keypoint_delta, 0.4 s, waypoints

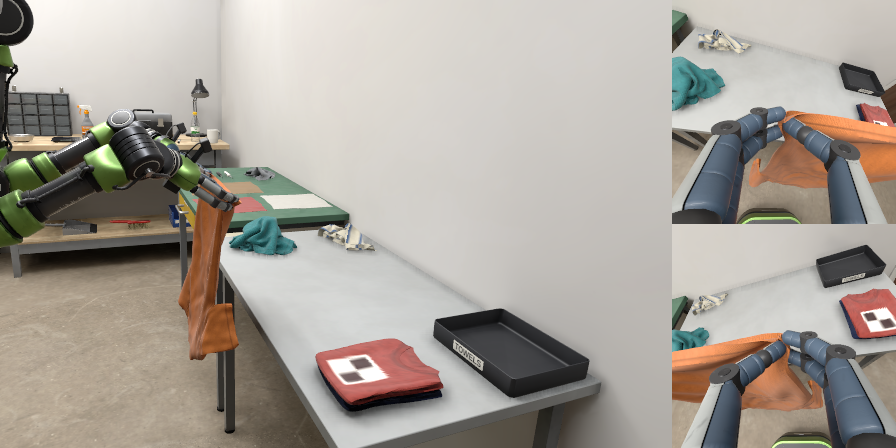R -217 253 1067, 71 56 42, 39 17 -90, 0, tips 0 -6 143, 12 7 145, -12 6 145. L -334 253 1332, 79 56 24, 39 -17 -90, 0, tips 0 8 143, 12 -7 145, -12 -7 145. Base. Camera 1372, 1 27 96, 100 -5 0

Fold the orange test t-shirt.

R512582501475529495475529495t500506497i500494498m500494497 L510582507479529485479529485t500495498i500504498m500505498 B500500500
